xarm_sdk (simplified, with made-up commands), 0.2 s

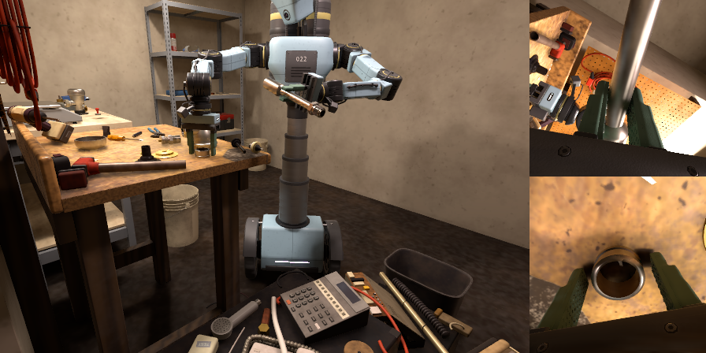R 605 -339 920, 0 -1 -100, -16 -99 1, 64. L 628 -75 1105, 64 -77 -1, 22 17 96, 20. Camera 1536 -90 1154, -95 -4 -32, -5 100 1
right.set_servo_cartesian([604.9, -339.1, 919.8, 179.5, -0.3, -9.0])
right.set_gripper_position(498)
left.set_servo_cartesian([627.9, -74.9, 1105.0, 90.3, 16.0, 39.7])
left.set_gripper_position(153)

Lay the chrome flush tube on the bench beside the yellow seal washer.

right.set_servo_cartesian([604.4, -339.0, 929.8, 179.5, -0.3, -9.0])
left.set_servo_cartesian([619.5, -79.3, 1107.5, 90.1, 20.1, 40.4])
left.set_gripper_position(1)
